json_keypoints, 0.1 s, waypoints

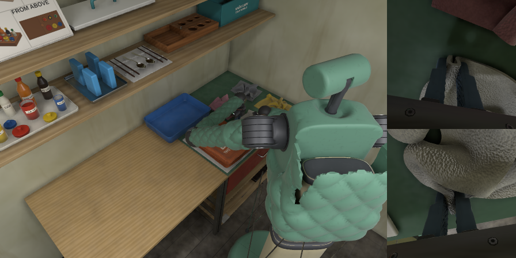R 653 33 15, 2 -2 -100, 70 -71 3, 11. L 793 175 15, 1 -2 -100, 71 -71 3, 14. Base. Camera -720 521 1440, 71 -1 -71, -1 -100 0
{"right": {"points": [650.7, 35.3, 134.9, 642.0, 44.3, 14.5, 663.9, 22.3, 15.3]}, "left": {"points": [791.4, 177.7, 134.7, 804.8, 162.6, 15.1, 780.6, 186.8, 14.3]}, "base": [0.0, 0.0, 0.000]}

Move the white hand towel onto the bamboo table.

{"right": {"points": [654.5, 31.7, 132.8, 648.1, 38.2, 12.5, 665.6, 20.4, 13.3]}, "left": {"points": [795.1, 173.9, 132.7, 806.2, 161.0, 13.1, 787.1, 180.3, 12.3]}, "base": [0.1, 0.4, 0.000]}
